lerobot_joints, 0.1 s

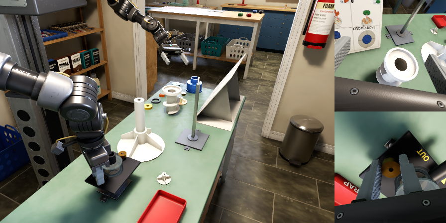R joints 32 55 -63 86 -63 -27 64, 390 -443 845, 0 0 -100, -68 74 0, 27. L joints 23 50 -48 90 -23 11 -128, 549 246 985, 53 -74 -41, -76 -63 17, 110. Torso joints 940. Base. Camera 649 -891 1356, -11 86 -51, 99 14 2
{"right_j1.pos": 32.2, "right_j2.pos": 55.3, "right_j3.pos": -63.0, "right_j4.pos": 86.3, "right_j5.pos": -62.6, "right_j6.pos": -27.1, "right_j7.pos": 64.0, "right_grip.pos": 24, "left_j1.pos": 23.1, "left_j2.pos": 49.8, "left_j3.pos": -48.0, "left_j4.pos": 89.7, "left_j5.pos": -22.9, "left_j6.pos": 11.2, "left_j7.pos": -128.2, "left_grip.pos": 100, "t1.pos": 939.9, "forward.pos": 0.0, "left.pos": 0.0, "turn_left.pos": 0.0}

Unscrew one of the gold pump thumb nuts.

{"right_j1.pos": 35.0, "right_j2.pos": 55.9, "right_j3.pos": -67.8, "right_j4.pos": 86.4, "right_j5.pos": -60.8, "right_j6.pos": -25.6, "right_j7.pos": 35.7, "right_grip.pos": 14, "left_j1.pos": 23.1, "left_j2.pos": 49.8, "left_j3.pos": -48.0, "left_j4.pos": 89.7, "left_j5.pos": -22.9, "left_j6.pos": 11.1, "left_j7.pos": -128.2, "left_grip.pos": 100, "t1.pos": 939.6, "forward.pos": 0.1, "left.pos": 0.0, "turn_left.pos": 0.0}
